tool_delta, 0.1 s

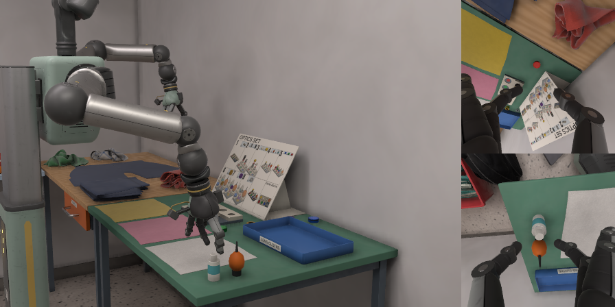R -45 464 1324, 21 97 12, -50 0 87, 54, tips 0 -37 145, 23 100 131, 0 35 147, -23 100 131. L -226 260 2257, 19 97 -12, 57 -1 82, 51, tips 0 35 145, 23 -102 129, 0 -34 147, -23 -102 129. Base. Camera 566, 0 17 99, 100 0 0

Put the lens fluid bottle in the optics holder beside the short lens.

R500500503500500500501t500500500i500503497m500500500r500503497 L500500500500500500501t500501500i500500500m500500500 B500500500
